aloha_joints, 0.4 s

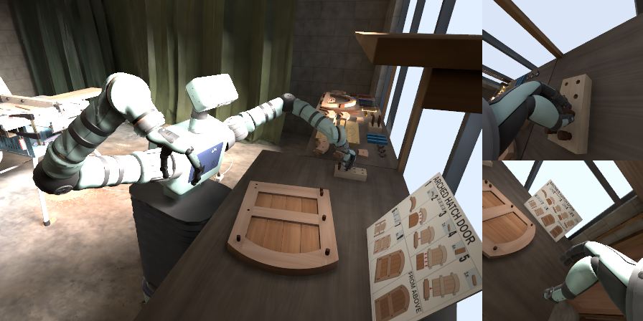R joints 127 115 -61 106 154 -117 51, 401 -385 347, 0 0 -100, 96 29 0, 59, tips 12 3 104, 18 75 105, 3 75 105. L joints 121 90 -120 92 92 -77 114, 584 512 53, 0 0 -100, -50 -86 0, 5, tips 13 -29 104, 20 -48 105, 5 -45 105. Torso joints 129. Base. Camera 805 -761 641, -49 76 -43, 83 55 1
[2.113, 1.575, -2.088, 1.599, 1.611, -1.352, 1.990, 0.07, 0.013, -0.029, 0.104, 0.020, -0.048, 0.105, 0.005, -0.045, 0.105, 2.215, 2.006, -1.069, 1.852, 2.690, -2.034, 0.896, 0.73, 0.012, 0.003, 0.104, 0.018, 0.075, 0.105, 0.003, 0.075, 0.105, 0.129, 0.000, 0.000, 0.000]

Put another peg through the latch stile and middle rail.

[2.184, 1.609, -2.048, 1.606, 1.675, -1.456, 1.948, 0.00, 0.014, -0.037, 0.102, 0.019, -0.044, 0.104, 0.005, -0.043, 0.104, 2.215, 2.006, -1.069, 1.852, 2.691, -2.034, 0.896, 0.72, 0.013, 0.003, 0.104, 0.018, 0.075, 0.105, 0.004, 0.075, 0.105, 0.129, 0.000, 0.000, 0.000]
